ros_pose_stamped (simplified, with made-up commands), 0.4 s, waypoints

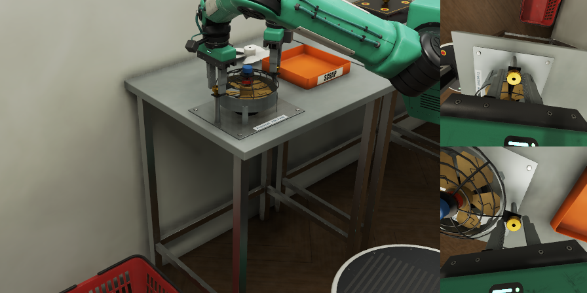R 536 87 113, 0 0 -100, 31 -95 0, 33. L 584 302 113, -1 -1 -100, 97 -26 0, 33. Base. Camera -287 1439 789, 52 -68 -52, -80 -60 0
right_pose: {position: {x: 0.5360, y: 0.0866, z: 0.1132}, orientation: {x: -0.988, y: -0.155, z: 0.002, w: 0.001}}
right_gripper: {position: 0.0325}
left_pose: {position: {x: 0.5843, y: 0.3017, z: 0.1132}, orientation: {x: 0.794, y: 0.608, z: -0.004, w: 0.001}}
left_gripper: {position: 0.0334}
base: {forward: 0.0000, left: 0.0000, turn_left: 0.000}

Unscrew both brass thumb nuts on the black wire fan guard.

right_pose: {position: {x: 0.5365, y: 0.0859, z: 0.1133}, orientation: {x: -0.955, y: 0.297, z: 0.003, w: 0.000}}
left_pose: {position: {x: 0.5845, y: 0.3019, z: 0.1133}, orientation: {x: 0.981, y: 0.195, z: -0.004, w: 0.000}}
base: {forward: 0.0001, left: 0.0001, turn_left: 0.000}
